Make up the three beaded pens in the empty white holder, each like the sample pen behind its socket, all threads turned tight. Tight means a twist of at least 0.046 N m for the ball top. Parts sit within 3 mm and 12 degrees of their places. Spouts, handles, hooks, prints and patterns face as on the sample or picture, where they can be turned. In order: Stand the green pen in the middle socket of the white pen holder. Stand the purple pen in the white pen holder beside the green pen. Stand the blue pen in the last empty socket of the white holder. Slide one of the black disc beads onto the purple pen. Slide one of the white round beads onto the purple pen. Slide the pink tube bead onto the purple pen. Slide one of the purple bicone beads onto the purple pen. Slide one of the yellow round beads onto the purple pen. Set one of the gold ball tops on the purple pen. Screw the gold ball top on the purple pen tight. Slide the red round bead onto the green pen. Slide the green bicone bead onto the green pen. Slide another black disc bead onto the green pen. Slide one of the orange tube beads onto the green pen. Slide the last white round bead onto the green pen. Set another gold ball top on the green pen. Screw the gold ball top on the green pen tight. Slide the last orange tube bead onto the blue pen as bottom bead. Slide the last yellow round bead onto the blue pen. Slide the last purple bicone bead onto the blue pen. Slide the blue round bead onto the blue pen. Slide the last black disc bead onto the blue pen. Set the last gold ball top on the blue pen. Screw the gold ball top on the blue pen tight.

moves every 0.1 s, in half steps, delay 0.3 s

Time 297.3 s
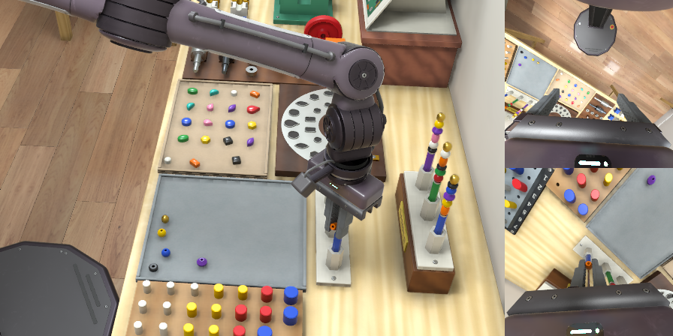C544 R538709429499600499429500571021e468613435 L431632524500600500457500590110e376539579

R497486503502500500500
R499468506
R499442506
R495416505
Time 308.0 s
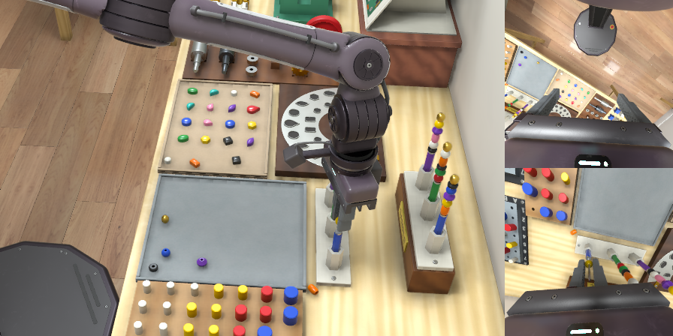C544 R540706431500600500475500597014e468613436 L431632524500600500457500590110e376539579

R494498501500500500511
hold
hold
hold
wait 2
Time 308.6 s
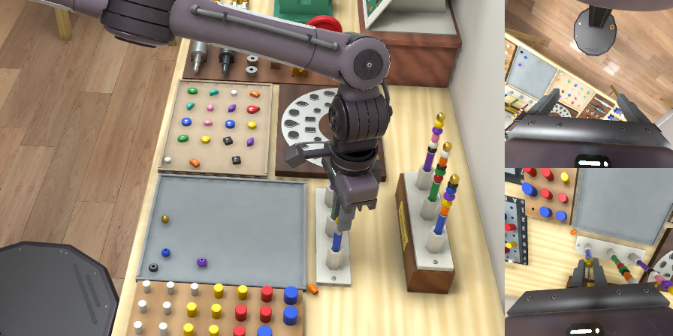C544 R540706431500600500475500597018e468613437 L431632524500600500457500590110e376539579

R492488502
R492472502
R494450501
R494424501
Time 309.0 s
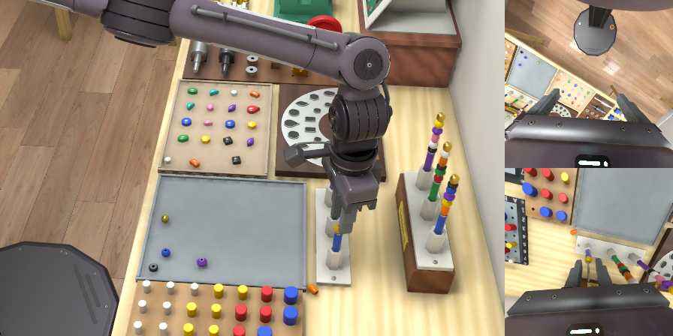C544 R540704431500600500475500597025e468612436 L431632524500600500457500590110e376539579

R474434502500496500500
R445474501500488500500
R423510497500482500500
R416532499500478500500
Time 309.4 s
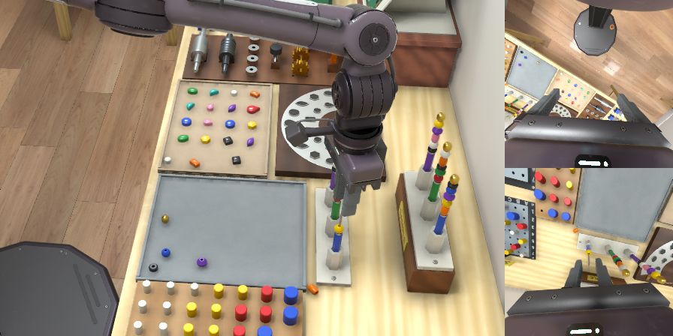C544 R537692431500600500472500596025e466605430 L431632524500600500457500590110e376539579

R412544502502476500500
R413548504502476500500
R413548504500476500500
R412548502500476500500
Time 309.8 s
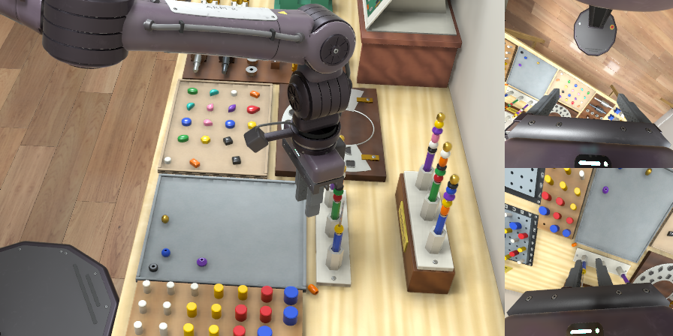C544 R521698430500600500459500591025e453605410 L431632523500600500457500590110e376539579

R412548500500476500500
R411546498500476502500
R416548499500478502500
R422552500500480500500
